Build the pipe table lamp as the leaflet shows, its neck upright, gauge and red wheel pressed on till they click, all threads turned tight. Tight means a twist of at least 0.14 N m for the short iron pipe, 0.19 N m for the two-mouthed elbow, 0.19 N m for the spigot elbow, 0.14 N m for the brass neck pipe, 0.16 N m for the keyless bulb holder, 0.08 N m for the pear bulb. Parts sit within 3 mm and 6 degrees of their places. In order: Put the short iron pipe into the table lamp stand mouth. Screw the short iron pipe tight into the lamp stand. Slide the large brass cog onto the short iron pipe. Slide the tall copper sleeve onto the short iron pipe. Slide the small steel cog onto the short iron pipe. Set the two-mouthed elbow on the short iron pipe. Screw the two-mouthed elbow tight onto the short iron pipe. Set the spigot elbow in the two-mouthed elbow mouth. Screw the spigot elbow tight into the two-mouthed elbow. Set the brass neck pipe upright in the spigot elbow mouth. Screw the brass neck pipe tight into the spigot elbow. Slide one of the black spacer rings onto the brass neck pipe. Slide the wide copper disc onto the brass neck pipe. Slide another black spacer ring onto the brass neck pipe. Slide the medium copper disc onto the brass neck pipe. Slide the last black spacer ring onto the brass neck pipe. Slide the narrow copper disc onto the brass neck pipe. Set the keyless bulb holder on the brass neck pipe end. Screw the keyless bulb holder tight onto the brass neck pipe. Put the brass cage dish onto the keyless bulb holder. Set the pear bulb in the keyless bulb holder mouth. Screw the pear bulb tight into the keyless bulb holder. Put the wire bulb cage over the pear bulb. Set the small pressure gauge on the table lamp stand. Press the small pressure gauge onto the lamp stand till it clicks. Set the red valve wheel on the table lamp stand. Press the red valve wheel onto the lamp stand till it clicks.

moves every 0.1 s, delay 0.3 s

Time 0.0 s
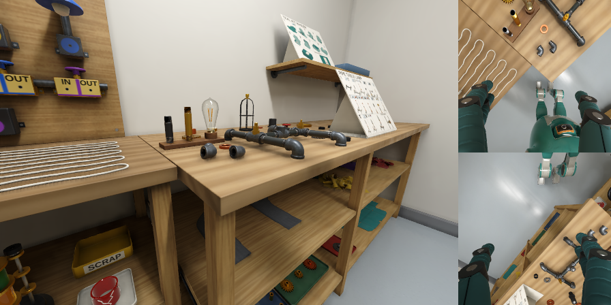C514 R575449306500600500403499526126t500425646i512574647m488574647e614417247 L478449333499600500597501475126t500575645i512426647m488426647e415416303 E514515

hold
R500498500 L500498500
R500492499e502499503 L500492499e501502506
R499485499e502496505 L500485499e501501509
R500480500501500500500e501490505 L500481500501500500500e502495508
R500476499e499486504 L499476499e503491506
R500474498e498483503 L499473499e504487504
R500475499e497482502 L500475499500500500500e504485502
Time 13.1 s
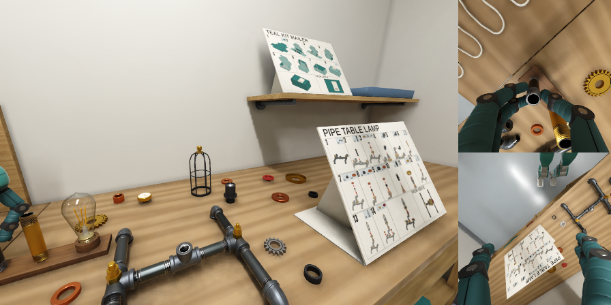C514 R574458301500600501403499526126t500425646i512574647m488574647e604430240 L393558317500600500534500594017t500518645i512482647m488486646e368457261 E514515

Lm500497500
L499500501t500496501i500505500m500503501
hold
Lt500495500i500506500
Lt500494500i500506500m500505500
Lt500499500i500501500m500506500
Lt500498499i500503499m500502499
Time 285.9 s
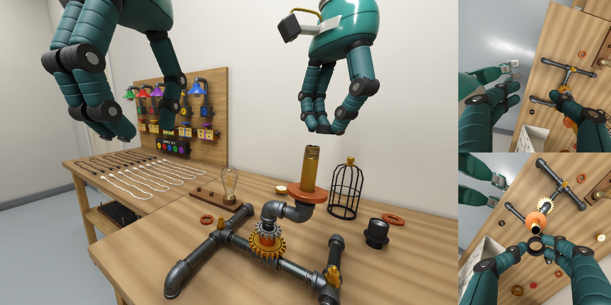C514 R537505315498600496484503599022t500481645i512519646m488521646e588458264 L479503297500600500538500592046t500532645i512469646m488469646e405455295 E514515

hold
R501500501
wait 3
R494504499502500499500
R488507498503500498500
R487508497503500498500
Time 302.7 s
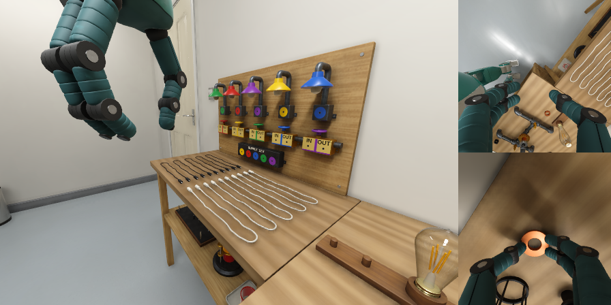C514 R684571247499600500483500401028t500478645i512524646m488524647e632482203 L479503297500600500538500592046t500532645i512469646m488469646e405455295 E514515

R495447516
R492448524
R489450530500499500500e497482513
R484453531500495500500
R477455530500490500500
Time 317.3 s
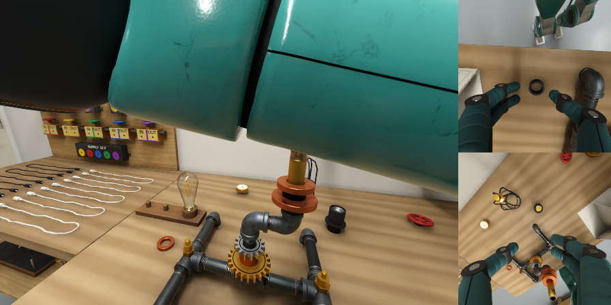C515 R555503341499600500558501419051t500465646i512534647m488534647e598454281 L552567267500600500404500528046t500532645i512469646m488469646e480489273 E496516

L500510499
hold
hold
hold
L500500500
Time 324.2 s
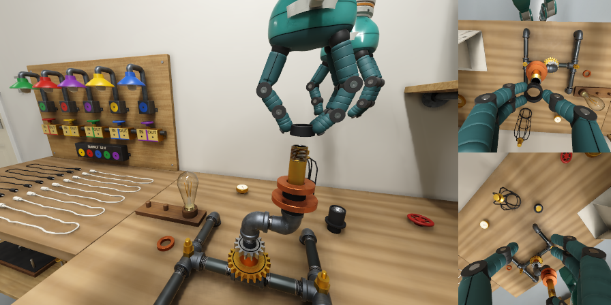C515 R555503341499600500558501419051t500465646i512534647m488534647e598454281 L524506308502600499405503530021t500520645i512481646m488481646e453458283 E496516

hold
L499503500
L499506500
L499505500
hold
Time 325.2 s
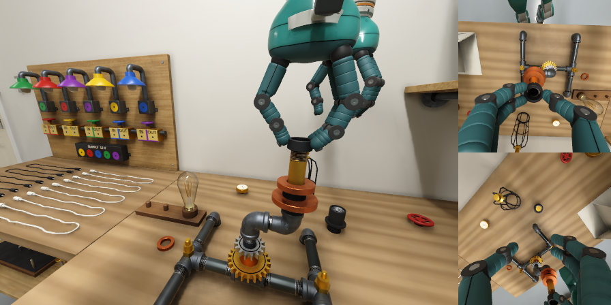C515 R555503341499600500558501419051t500465646i512534647m488534647e598454281 L523510306500600499405500530021t500520645i512481646m488481646e452459283 E496516

L500515500499500500500
L500510500t500489496i500509497m500508497
Lt500496499i500503499m500503499
L500501500t500501500i500499500m500499500
Lt500502500i500498500m500498500
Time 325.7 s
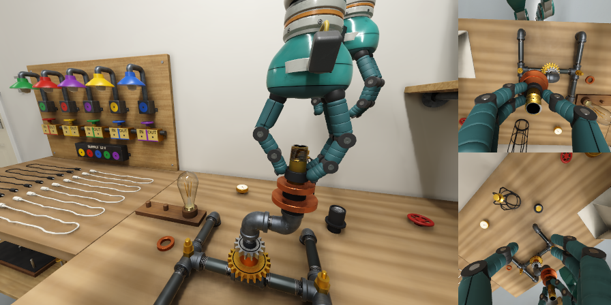C515 R555503341499600500558501419051t500465646i512534647m488534647e598454281 L523521306499600497405500530021t500520645i512481646m488481646e453465284 E496516

Lt500503500i500497500m500497500
Lt500504500i500496500m500496500
Lt500505500i500495500m500495500
hold
Lm500497500
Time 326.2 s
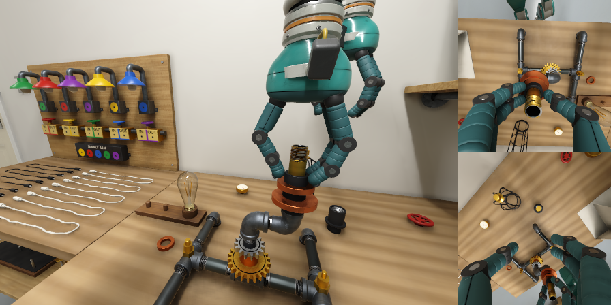C515 R555503341499600500558501419051t500465646i512534647m488534647e598454281 L523521306499600497405500530028t500523645i512478646m488478646e452466284 E496516

Lt500501500
Lt500501500
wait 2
L500489500
L500477500
L500466500e502478497
L498462500t500504500i500495500m500495500
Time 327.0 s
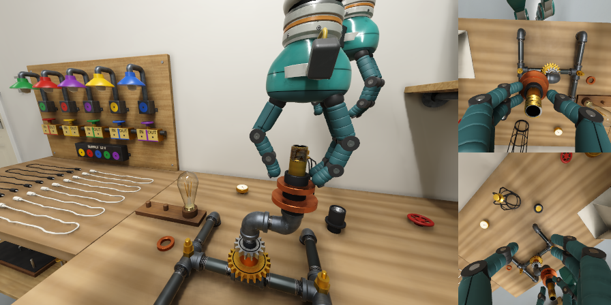C515 R555503341499600500558501419051t500465646i512534647m488534647e598454281 L523521306499600497405500530038t500528645i512473647m488473646e452466284 E496516

L494467502500502500500t500508500i500492500m500492500
L487479505500504500500t500507500
L477494511500506500500
L468506515500509500500
L461519518500513500500
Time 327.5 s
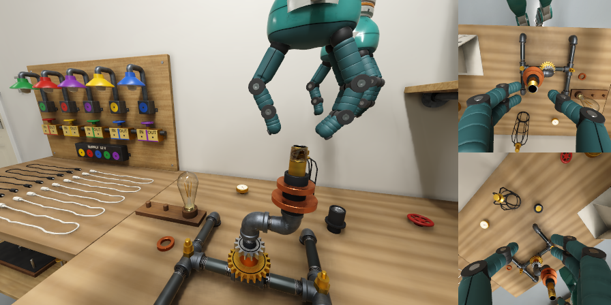C515 R555503341499600500558501419051t500465646i512534647m488534647e598455281 L522505306499600498405500531045t500532645i512470647m488470646e452457282 E496516

L458526520500516499500
L458531521501518499500
L460532520501520500500e469516498
L462535519501521500500e472516497
L462537518501521500500
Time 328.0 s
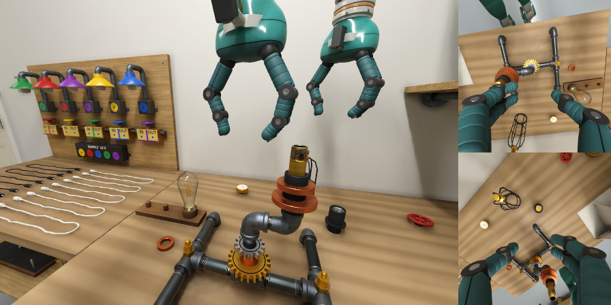C515 R555503341499600500558501419051t500465646i512534647m488534647e598455281 L504510314499600498413500549053t500536645i512466647m488466646e438461284 E496516

L462539517500521500500
L463538517500521500500
L466540516501520500500
L468542515501519500500
L474546512501518500500
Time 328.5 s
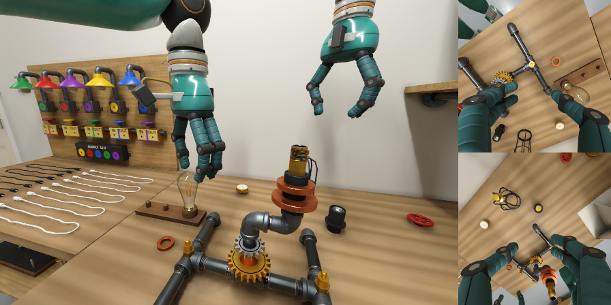C515 R555503341499600500558501419051t500465646i512534647m488534647e598454281 L483529325499600499438501578053t500536645i512466647m488466646e422472282 E496516

L479548509501516500500e494521496
L487545506501512500500
L492538504501508500500
L497529501501505500500
L499521501
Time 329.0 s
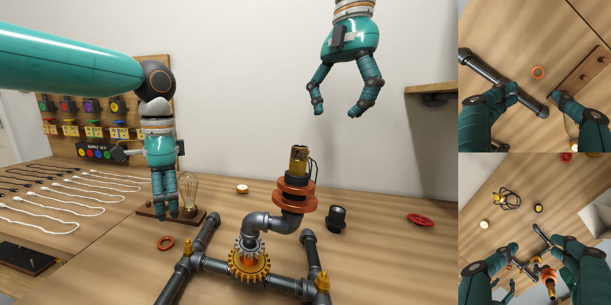C515 R555503341499600500558501419051t500465646i512534647m488534647e598455281 L467553332499600500468500595053t500536645i512466647m488466646e416484279 E496516

L500511500500500500500
L500504500
hold
hold
L499506499
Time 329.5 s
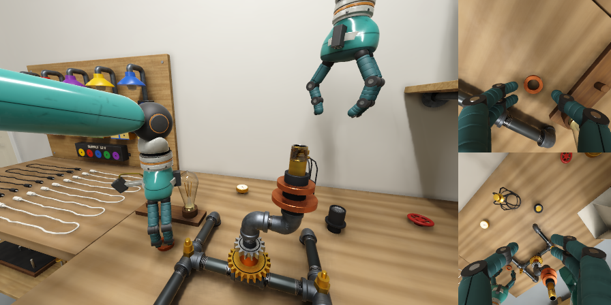C515 R555502341499600500558501419051t500465646i512534647m488534647e598454281 L465567333500600500476500597053t500536645i512466647m488466646e417491278 E496516

L497512499
L497514499
L499511499
L500509500
L500507500
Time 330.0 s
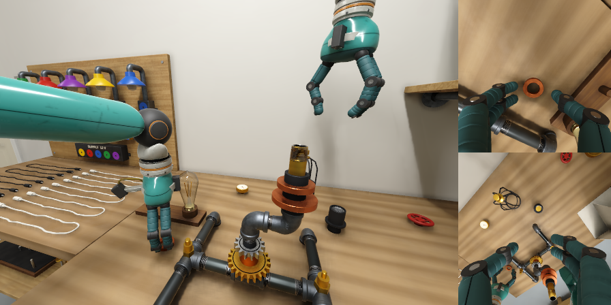C515 R555503341499600500558501419051t500465646i512534647m488534647e598454281 L464571333500600500476499597053t500536645i512466647m488466646e417493278 E496516

L500504500
hold
hold
L500499500
L500496500t500496500i500504500m500504500
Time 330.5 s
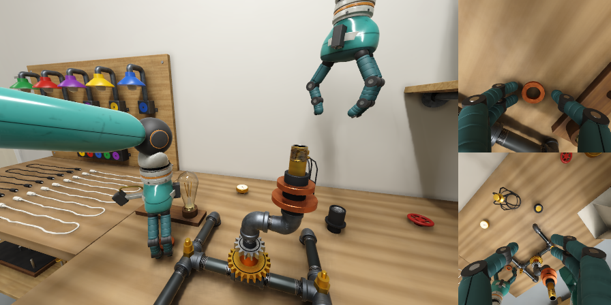C515 R555503341499600500558501419051t500465646i512534647m488534647e598454281 L464574333500600500476500597053t500536645i512466646m488466646e418495278 E496516

L500496500t500495500i500505500
L500497500t500495500m500505500
Lt500495500i500505500m500504500
Lt500495500i500505500m500504500
Lt500495500i500505500m500504500
Lt500495500i500505500m500504500
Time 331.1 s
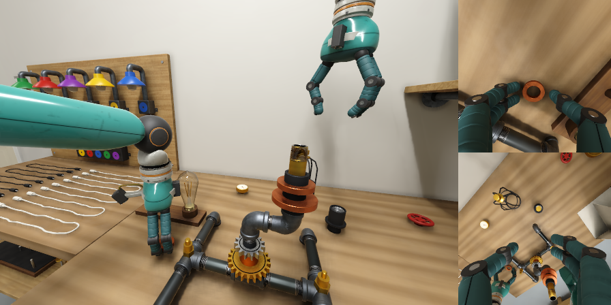C515 R555503341499600500558501419051t500465646i512534647m488534647e598454281 L464573332500600500476500597045t500531645i512470646m488469646e417494278 E496516

Lt500495500i500504500m500504500
Lt500495500i500504500m500504500
Lt500495500i500504500m500504500
Lt500495500i500504500m500504500
Lt500495500i500504500m500504500
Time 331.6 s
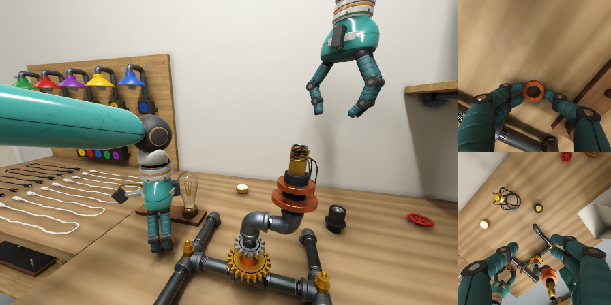C515 R555503341499600500558501419051t500465646i512534647m488534647e598454281 L464573332500600500476499597031t500524645i512476646m488475646e417494278 E496516

Lt500501500i500499500m500504500
Lm500504500
Lt500497499i500503499m500502499
Lt500490497i500508498m500505498
Lt500484495i500512497m500509497
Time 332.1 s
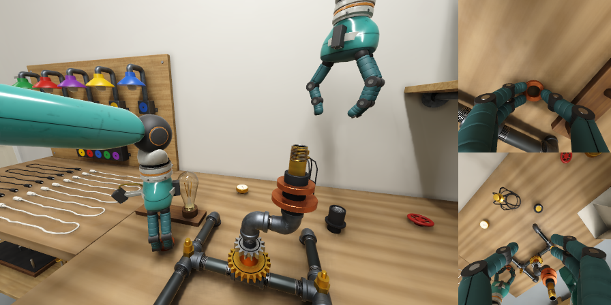C515 R555503341499600500558501419051t500465646i512534647m488534647e598454281 L464573332500600500476499597022t500519645i512480647m488480647e417494278 E496516

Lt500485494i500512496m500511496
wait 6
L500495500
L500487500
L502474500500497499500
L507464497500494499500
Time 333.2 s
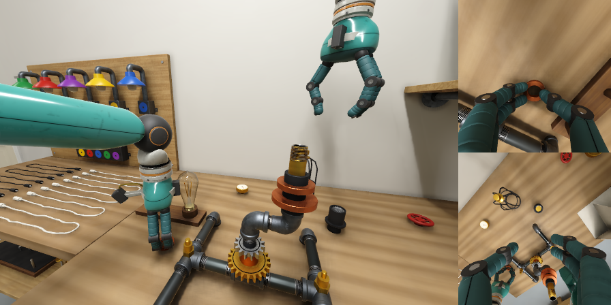C515 R555503341499600500558501419051t500465646i512534647m488534647e598454281 L464572332499600500476499597018t500516645i512481646m488481646e417494278 E496516

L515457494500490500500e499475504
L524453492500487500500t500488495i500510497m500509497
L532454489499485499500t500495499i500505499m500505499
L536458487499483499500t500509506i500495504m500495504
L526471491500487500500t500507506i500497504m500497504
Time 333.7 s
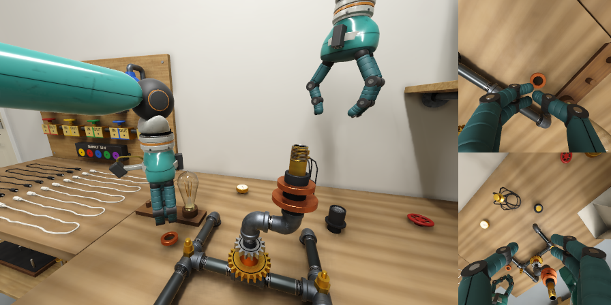C515 R555502341499600500558501419051t500465646i512534647m488534647e598454281 L469555331500600501465499594000t500503640i512491643m488490643e415486279 E496516

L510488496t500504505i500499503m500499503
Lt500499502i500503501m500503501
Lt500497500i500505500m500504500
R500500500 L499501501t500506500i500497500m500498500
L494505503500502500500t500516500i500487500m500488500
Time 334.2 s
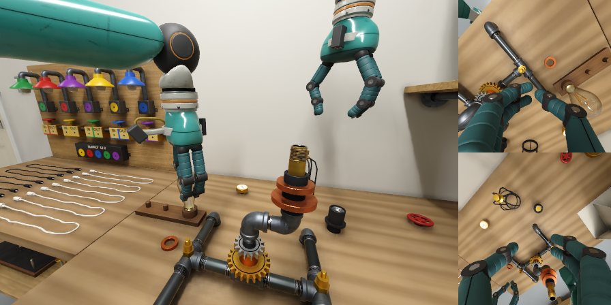C515 R555503341499600500558501419051t500465646i512534647m488534647e598454281 L481540326501600501447499585002t500508645i512490647m488489646e420478281 E496516

L487512505500505500500t500523500i500478500m500479500
L479522509500508500500t500522500i500477500m500478500
L475528511500511500500t500515500
L476528511500512501500
L481526509500511501500i500497500
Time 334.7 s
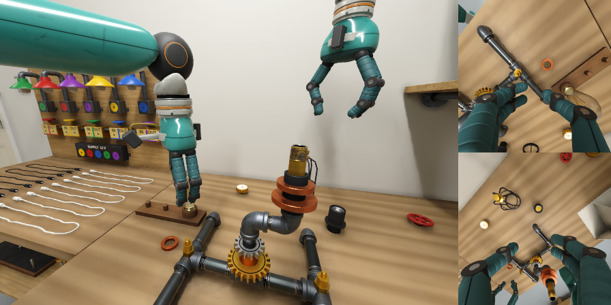C515 R555503341499600500558501419051t500465646i512534647m488534647e598455281 L477543328501600501452500587031t500525646i512477647m488477647e419479281 E496516

L488528506500510500500
L493530503500509500500
L496526501500507500500
L499519501500505500500
L500511500
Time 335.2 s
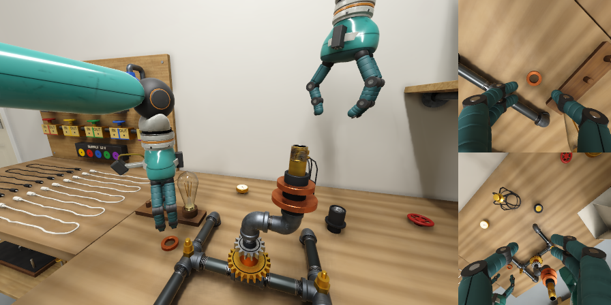C515 R555503341499600500558501419051t500465646i512534647m488534647e598454281 L467559333500600500470500595053t500536646i512466647m488466647e416487279 E496516

hold
hold
hold
hold
hold
L500500500
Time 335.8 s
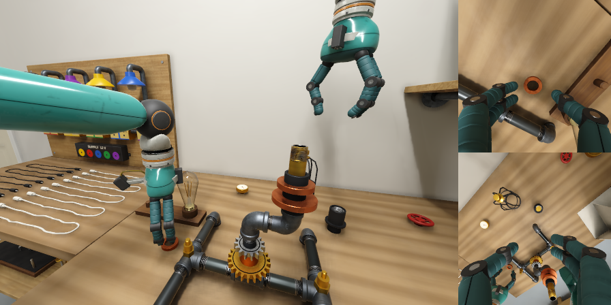C515 R555503341499600500558501419051t500465646i512534647m488534647e598454281 L466566333500600500476500597053t500536646i512466647m488466647e418491278 E496516

hold
L500501500
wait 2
L501508499
L501515498
L501517498
L500513500501500501500
L500510501
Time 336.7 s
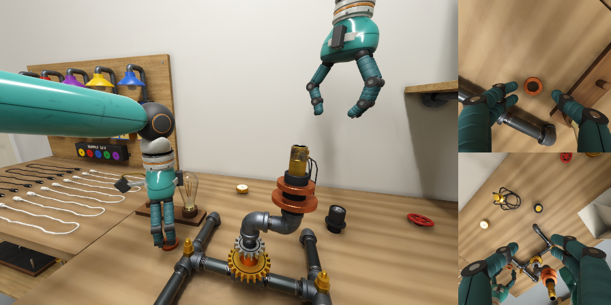C515 R555503341499600500558501419051t500465646i512534647m488534647e598455281 L466568333500600500476500597053t500536646i512466647m488466647e418492278 E496516

L500508500500500500500
L500505500
hold
hold
L500499500e498496501
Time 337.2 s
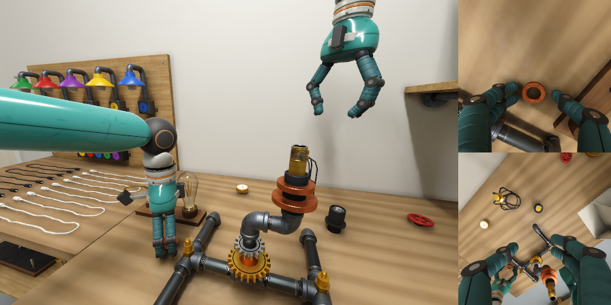C515 R555503341499600500558501419051t500465646i512534647m488534647e598454281 L466574333500600500476500597053t500536646i512465647m488466646e420496278 E496516

L500496500t500495500i500504500m500504500e497494501
Li500505500m500505500
Lt500494500i500505500
Lt500494500i500505500m500505500
Lt500494500i500505500m500505500
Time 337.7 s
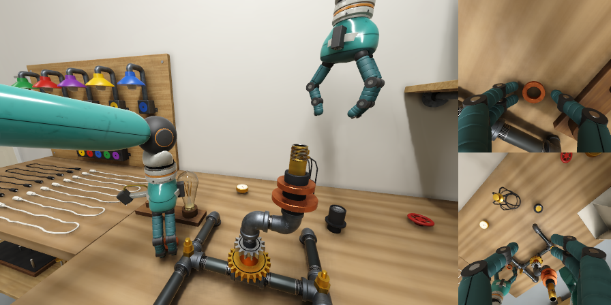C515 R555503341499600500558500419051t500465646i512534647m488534647e598455281 L466573332500600500476500597049t500534646i512467647m488467646e419495278 E496516

L500500500t500494500i500505500m500505500
Lt500494500i500505500m500505500
Lt500494500i500505500m500505500
Lt500494500i500505500m500505500
Lt500497500i500505500m500505500
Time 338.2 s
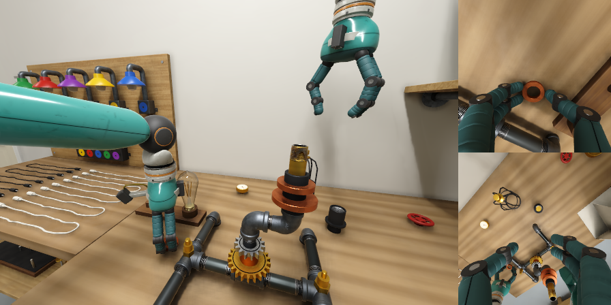C515 R555503341499600500558501419051t500465646i512534647m488534647e598454281 L466573333500600500476500597033t500525646i512475647m488474646e419494278 E496516

Lt500500499i500505500m500499500
Lt500493498i500504499m500504499
Lt500491497i500505498m500505498
hold
Lt500494498i500505498m500505498
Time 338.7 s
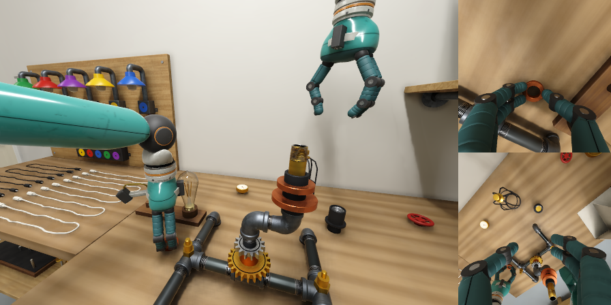C515 R555503341499600500558501419051t500465646i512534647m488534647e598454281 L466573333500600500476500597024t500520646i512480647m488478647e419494278 E496516

Lt500493498m500506499
Li500506498m500507498
Lt500492497i500507498
hold
Lt500490496i500508497m500509497
hold
L500500500t500488495i500510497m500510497
L500496499
L500491500t500487494i500511496m500511496
L500486500
L500485500
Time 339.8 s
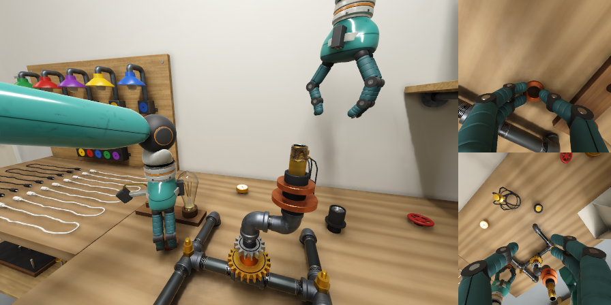C515 R555503341499600500558501419051t500465646i512534647m488534647e598454281 L466572332500600500476500597018t500516645i512481646m488480646e419494278 E496516

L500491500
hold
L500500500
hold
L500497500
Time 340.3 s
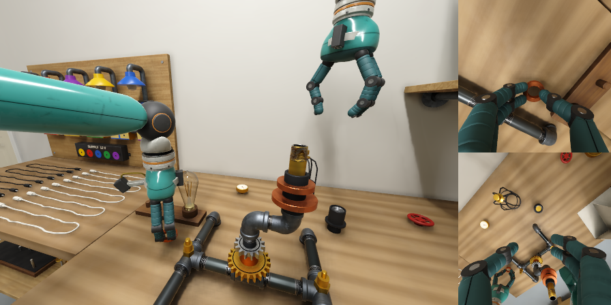C515 R555503341499600500558501419051t500465646i512534647m488534647e598454281 L466567332500600500476500597018t500516645i512481646m488480646e418491279 E496516

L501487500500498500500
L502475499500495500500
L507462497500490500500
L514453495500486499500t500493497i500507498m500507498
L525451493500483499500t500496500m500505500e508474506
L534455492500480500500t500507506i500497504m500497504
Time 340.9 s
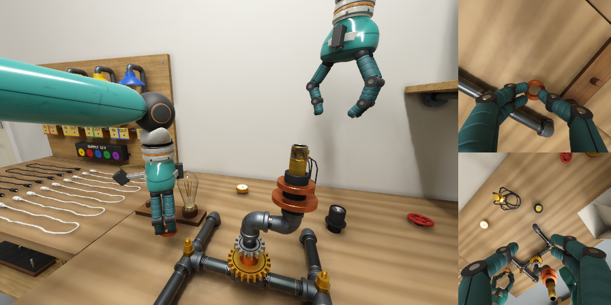C515 R555503341499600500558501419051t500465646i512534647m488534647e598454281 L467561332500600501473499596005t500508641i512487644m488486644e417489279 E496516

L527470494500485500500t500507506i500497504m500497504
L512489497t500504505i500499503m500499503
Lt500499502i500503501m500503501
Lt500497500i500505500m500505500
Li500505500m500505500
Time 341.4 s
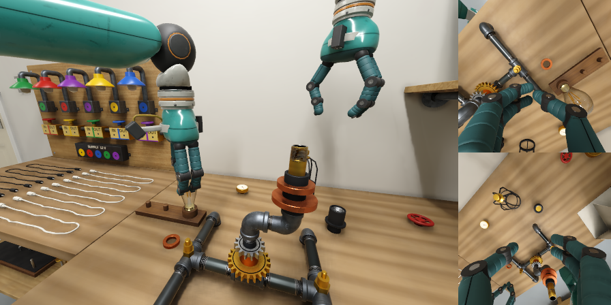C515 R555503341499600500558501419051t500465646i512534647m488534647e598455281 L479538329500600502446499584001t500507644i512490646m488489646e421477281 E496516

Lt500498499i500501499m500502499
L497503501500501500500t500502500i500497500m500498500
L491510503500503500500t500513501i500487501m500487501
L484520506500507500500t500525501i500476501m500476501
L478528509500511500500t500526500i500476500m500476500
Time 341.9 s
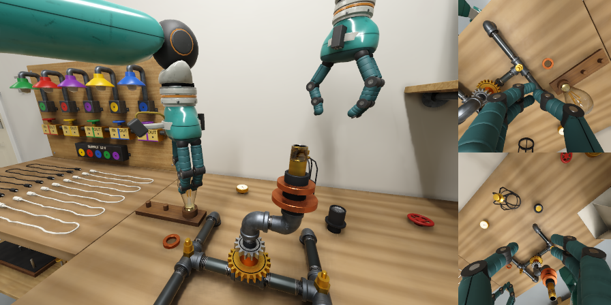C515 R555503341499600500558501419051t500465646i512534647m488534647e598454281 L480538329500600501445499583000t500506645i512494647m488493647e421477282 E496516

L478531510500513500500
L480529509500513501500
R500500500 L486528506500511501500
L491530503500510500500
L495530502500509500500t500501500
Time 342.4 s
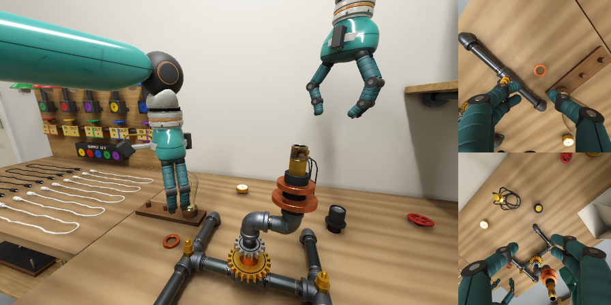C515 R555503341499600500558501419051t500465646i512534647m488534647e598455281 L471549332500600501458499591046t500532646i512469647m488469647e418483280 E496516

L498524501500506500500
L500515500500504500500
hold
hold
hold
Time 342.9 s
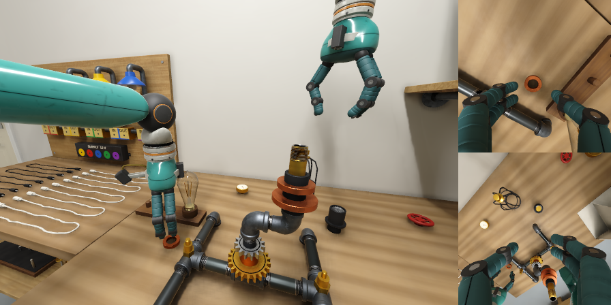C515 R555503341499600500558501419051t500465646i512534647m488534647e598455281 L467564334500600500475500597052t500535645i512466647m488466647e419491279 E496516

hold
L501507500
L502514500
L502518499
L500516500
L499512500
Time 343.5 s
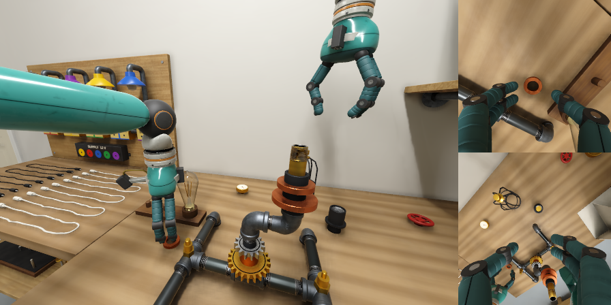C515 R555503341499600500558501419051t500465646i512534647m488534647e598455281 L467567334500600500476500597053t500536645i512466647m488466647e419492279 E496516

L500508500
hold
L500502500500499500500
hold
Lm500499500
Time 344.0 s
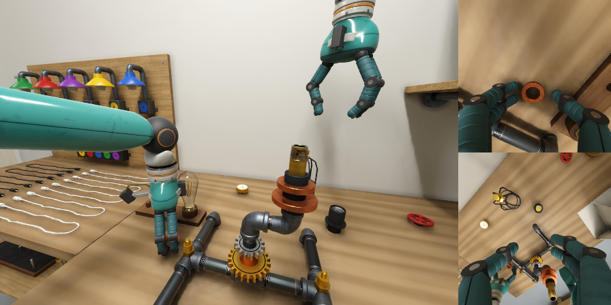C515 R555503341499600500558501419051t500465646i512534647m488534647e598454281 L467574334500600500476500597053t500536645i512466647m488466647e421496278 E496516

Li500499500
L500501500e499496501
L500499500t500496500i500504500m500504500
Lt500495500i500505500m500505500
Lt500495500
Lt500495500i500505500m500505500
